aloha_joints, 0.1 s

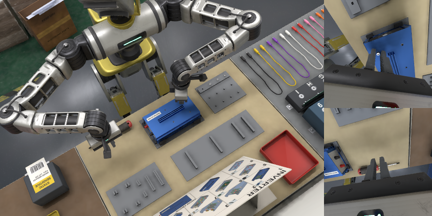R joints 91 64 -84 122 -86 96 -125, 368 -250 120, 0 0 -100, 5 -100 0, 11. L joints 99 34 -102 128 -88 80 -29, 312 90 72, 0 0 -100, 86 -52 0, 14. Torso joints 341. Base. Camera 835 -209 1155, -43 17 -89, 48 87 -7
[1.726, 0.600, -1.780, 2.228, -1.543, 1.396, -0.504, 0.13, 1.584, 1.120, -1.460, 2.121, -1.502, 1.670, -2.184, 0.10, 0.341, 0.000, 0.000, 0.000]

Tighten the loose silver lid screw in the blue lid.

[1.728, 0.602, -1.788, 2.224, -1.541, 1.387, -0.031, 0.13, 1.581, 1.120, -1.462, 2.121, -1.504, 1.668, -2.184, 0.10, 0.342, 0.000, 0.000, 0.000]
